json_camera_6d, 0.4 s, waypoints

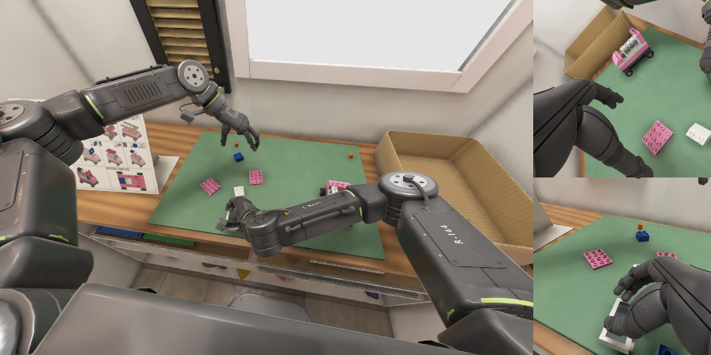R -113 111 526, -61 46 65, 7 -78 62, 28, tips 13 19 104, 20 59 105, 5 59 105, -8 34 56, -18 33 50. L -82 -97 534, 0 62 78, -99 -12 9, 81, tips 13 10 103, 20 -88 105, 5 -89 105, -8 -34 55, -18 -33 50. Base. Head 8 51. Camera 539, 0 -62 -78
{"right": {"position": [-0.113, 0.111, 0.526], "rotation": [-0.792, -0.424, -0.440, 0.072, -0.781, 0.621], "gripper": 0.028, "thumb": [0.013, 0.019, 0.104], "index": [0.020, 0.059, 0.105], "middle": [0.005, 0.059, 0.105], "ring": [-0.008, 0.034, 0.056], "little": [-0.018, 0.033, 0.050]}, "left": {"position": [-0.082, -0.097, 0.534], "rotation": [-0.149, 0.772, -0.618, -0.989, -0.116, 0.093], "gripper": 0.081, "thumb": [0.013, 0.010, 0.103], "index": [0.020, -0.088, 0.105], "middle": [0.005, -0.089, 0.105], "ring": [-0.008, -0.034, 0.055], "little": [-0.018, -0.033, 0.050]}, "base": [0.000, 0.000, 0.000], "head": [0.148, 0.895]}

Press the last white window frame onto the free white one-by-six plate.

{"right": {"position": [-0.111, 0.112, 0.527], "rotation": [-0.793, -0.422, -0.440, 0.071, -0.781, 0.621], "gripper": 0.028, "thumb": [0.013, 0.020, 0.105], "index": [0.020, 0.059, 0.105], "middle": [0.005, 0.060, 0.105], "ring": [-0.009, 0.034, 0.055], "little": [-0.017, 0.033, 0.050]}, "left": {"position": [-0.082, -0.097, 0.534], "rotation": [-0.148, 0.773, -0.616, -0.989, -0.111, 0.098], "gripper": 0.081, "thumb": [0.013, 0.010, 0.104], "index": [0.020, -0.089, 0.105], "middle": [0.005, -0.089, 0.106], "ring": [-0.008, -0.034, 0.056], "little": [-0.017, -0.033, 0.050]}, "base": [0.000, 0.000, 0.000], "head": [0.146, 0.895]}
